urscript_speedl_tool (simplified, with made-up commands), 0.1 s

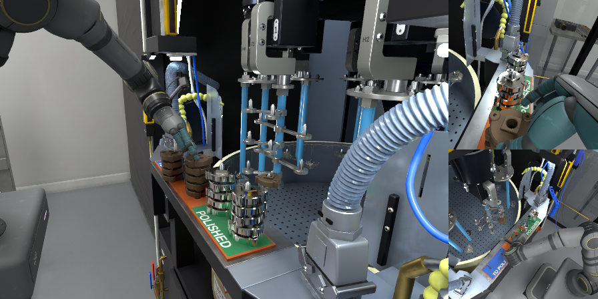R -63 184 603, 54 84 9, 17 0 -99, 39, tips 13 4 104, 12 74 106, 6 36 62. Base. Camera 1163, 0 29 96, 100 -1 0

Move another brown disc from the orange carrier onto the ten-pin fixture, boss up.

speedl(in_tool([-0.007, -0.005, 0.008, 0.00, 0.00, 0.00]), a=5)
rq_move(156)
set_thumb([0.000, -0.028, -0.001])
set_index([0.000, -0.059, 0.002])
set_middle([0.000, 0.000, 0.000])
set_base([0.000, 0.000, 0.00])
